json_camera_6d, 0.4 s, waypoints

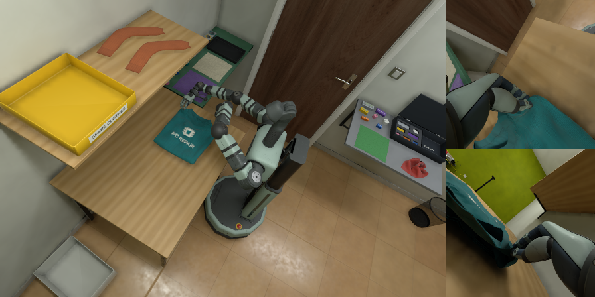R -268 -274 1750, -51 82 25, -27 12 -96, 0, tips 11 31 105, 16 42 105, 2 42 106, -11 38 102. L -44 -140 1715, -46 72 52, -37 37 -85, 0, tips 13 -29 106, 17 -42 105, 6 -41 107, -10 -39 103. Base. Camera 1429, 20 -51 -83
{"right": {"position": [-0.268, -0.274, 1.750], "rotation": [0.816, 0.555, -0.159, -0.267, 0.120, -0.956], "gripper": 0.000, "thumb": [0.011, 0.031, 0.105], "index": [0.016, 0.042, 0.105], "middle": [0.002, 0.042, 0.106], "ring": [-0.011, 0.038, 0.102]}, "left": {"position": [-0.044, -0.140, 1.715], "rotation": [0.808, 0.581, -0.100, -0.374, 0.374, -0.849], "gripper": 0.000, "thumb": [0.013, -0.029, 0.106], "index": [0.017, -0.042, 0.105], "middle": [0.006, -0.041, 0.107], "ring": [-0.010, -0.039, 0.103]}, "base": [0.000, 0.000, 0.000]}

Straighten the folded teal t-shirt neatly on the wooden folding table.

{"right": {"position": [-0.269, -0.271, 1.759], "rotation": [0.817, 0.555, -0.159, -0.268, 0.120, -0.956], "gripper": 0.000, "thumb": [0.015, 0.055, 0.094], "index": [0.016, 0.028, 0.099], "middle": [0.004, 0.034, 0.102], "ring": [-0.011, 0.038, 0.102]}, "left": {"position": [-0.045, -0.136, 1.725], "rotation": [0.807, 0.583, -0.098, -0.374, 0.375, -0.848], "gripper": 0.000, "thumb": [0.015, -0.057, 0.094], "index": [0.016, -0.027, 0.099], "middle": [0.004, -0.032, 0.102], "ring": [-0.010, -0.039, 0.102]}, "base": [0.000, 0.000, 0.000]}
